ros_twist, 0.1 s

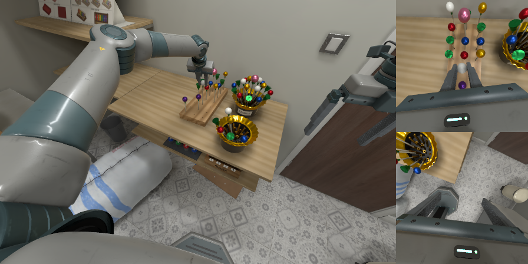R 504 -281 326, 0 0 -100, 0 -100 0, 128. L 896 212 196, 45 0 -89, 0 -100 0, 30. Base. Camera 133 21 645, 64 19 -75, 28 -96 0

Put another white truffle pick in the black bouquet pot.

right_twist: {linear: {x: 0.000, y: 0.000, z: 0.000}, angular: {x: 0.00, y: 0.00, z: 0.00}}
right_gripper: {position: 0.128}
left_twist: {linear: {x: -0.050, y: -0.168, z: 0.125}, angular: {x: 0.02, y: -0.09, z: -0.09}}
left_gripper: {position: 0.028}
cmd_vel: {linear: {x: 0.000, y: 0.000}, angular: {z: 0.00}}
